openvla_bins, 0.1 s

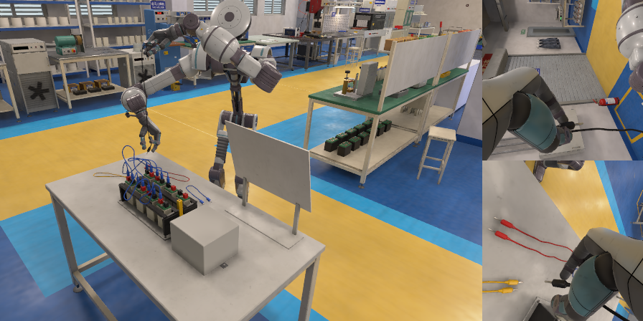R -498 -69 1805, -3 95 -32, 76 23 61, 17, tips 21 32 153, 23 84 155, 9 54 93. L -449 -525 1611, -57 75 -34, 79 39 -47, 0, tips 22 -43 153, 24 -70 155, 9 -56 79. Base. Camera 920, 3 -90 -44

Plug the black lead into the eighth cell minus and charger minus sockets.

128 128 128 128 128 128 35 128 128 128 128 128 128 128 128 128 128 128 128 128 128 128 0 128 128 128 128 128 128 128 128 128 128 128 128
